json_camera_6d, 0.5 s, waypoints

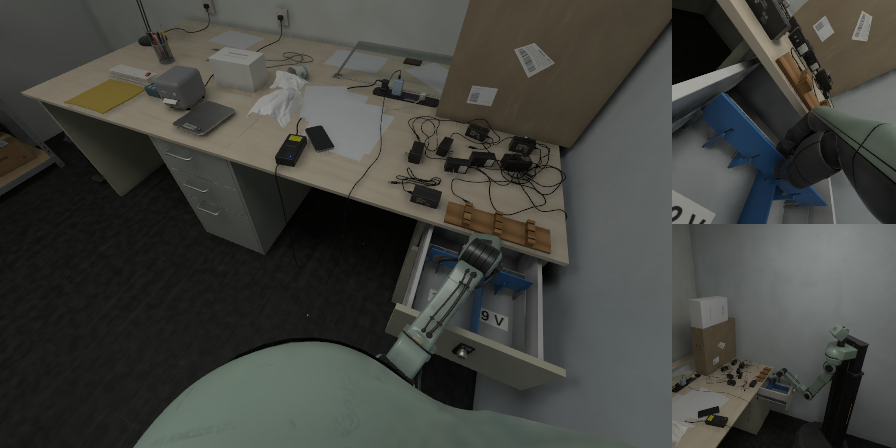R 429 125 852, 33 64 70, 43 -76 49, 0, tips 19 47 148, 31 63 150, 7 65 149, -13 52 67. Base. Head -18 52. Camera 858, 0 -62 -79
{"arm": {"position": [0.429, 0.125, 0.852], "rotation": [-0.842, -0.136, 0.522, 0.428, -0.758, 0.492], "gripper": 0.000, "thumb": [0.019, 0.047, 0.148], "index": [0.031, 0.063, 0.150], "middle": [0.007, 0.065, 0.149], "ring": [-0.013, 0.052, 0.067]}, "base": [0.000, 0.000, 0.000], "head": [-0.314, 0.904]}

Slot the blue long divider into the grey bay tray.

{"arm": {"position": [0.429, 0.149, 0.884], "rotation": [-0.842, -0.136, 0.523, 0.427, -0.759, 0.491], "gripper": 0.000, "thumb": [0.021, 0.067, 0.140], "index": [0.028, 0.052, 0.146], "middle": [0.007, 0.058, 0.146], "ring": [-0.013, 0.052, 0.067]}, "base": [0.000, 0.000, 0.000], "head": [-0.314, 0.904]}
